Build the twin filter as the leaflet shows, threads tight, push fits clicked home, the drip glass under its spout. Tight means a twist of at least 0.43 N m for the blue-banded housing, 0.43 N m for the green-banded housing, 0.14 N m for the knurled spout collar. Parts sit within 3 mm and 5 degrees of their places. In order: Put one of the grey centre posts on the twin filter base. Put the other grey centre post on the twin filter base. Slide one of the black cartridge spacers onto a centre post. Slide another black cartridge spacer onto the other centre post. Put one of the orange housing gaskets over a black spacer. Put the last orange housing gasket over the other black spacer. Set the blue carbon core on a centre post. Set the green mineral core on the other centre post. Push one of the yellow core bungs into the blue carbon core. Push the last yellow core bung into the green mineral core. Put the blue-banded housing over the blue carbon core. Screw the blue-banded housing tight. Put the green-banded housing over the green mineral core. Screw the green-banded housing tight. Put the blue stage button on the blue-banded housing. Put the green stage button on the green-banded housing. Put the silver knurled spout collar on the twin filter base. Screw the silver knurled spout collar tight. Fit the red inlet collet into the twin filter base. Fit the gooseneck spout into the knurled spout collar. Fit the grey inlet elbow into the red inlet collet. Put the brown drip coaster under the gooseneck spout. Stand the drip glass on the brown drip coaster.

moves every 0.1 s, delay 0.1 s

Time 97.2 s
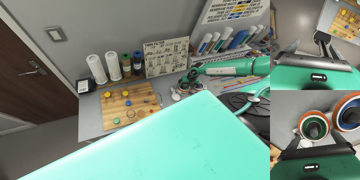C557 R598671371499600500599501489110e640554313 L392548280500600500590500544110e364486192 E475557

R469461519500504500500
R458464525500504500500
R452468528500505500500e483505529
R450470528500505500475e479503533
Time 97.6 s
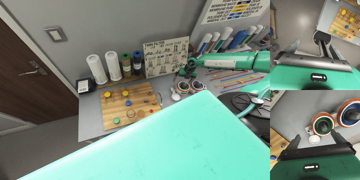C557 R586656378499600500599501484110e638554315 L392548281500600500590500544110e364486192 E475557

R450469528500505500500
R450468526500506500500
R450467524501506500500
R450466523501506500500
